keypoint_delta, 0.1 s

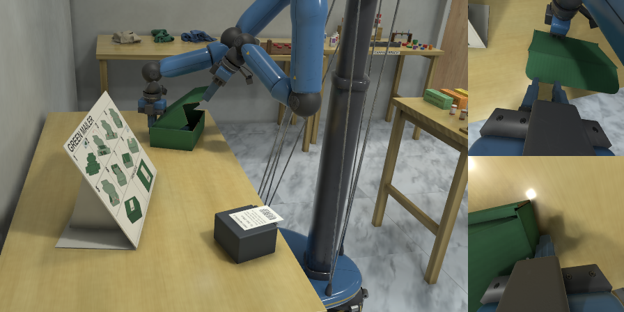R -266 639 1608, 0 100 0, -99 0 13, 0. L -63 477 1567, -53 84 6, 11 0 99, 30. Base. Camera 671, 3 41 91, 100 -6 0

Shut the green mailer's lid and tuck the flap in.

R500502501500499501500499501 L496524497491494509488495500 B500500500
